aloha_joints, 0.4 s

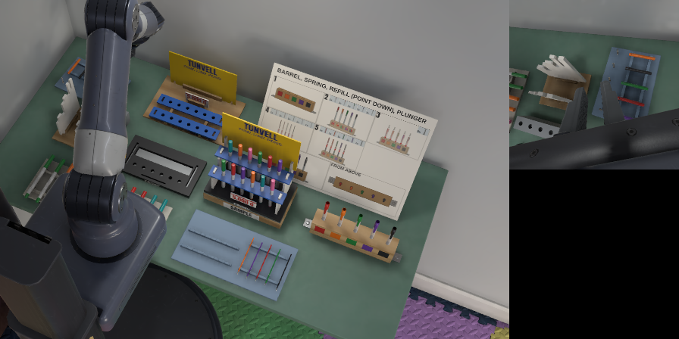R joints -16 54 80 45 64 52, 474 269 158, -30 58 -76, 89 46 0, 20. Torso joints 572. Base. Camera -488 -543 1689, 48 17 -86, 41 -91 4
[-0.283, 0.948, 1.390, 0.787, 1.117, 0.899, 0.18, 0.572, 0.000, 0.000, 0.000]

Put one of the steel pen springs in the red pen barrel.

[-0.388, 1.141, 1.238, 0.852, 1.024, 0.925, 0.18, 0.572, 0.000, 0.000, 0.000]
